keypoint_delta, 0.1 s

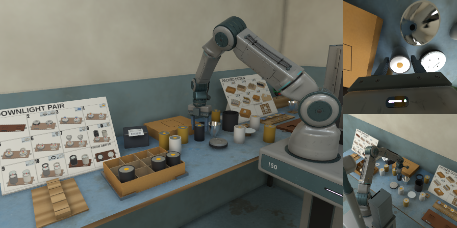R 134 405 1161, 0 100 -1, 86 -1 -51, 61. Base. Camera 469, -1 27 96, 100 3 0

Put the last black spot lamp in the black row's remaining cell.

R500500500537499478462500522
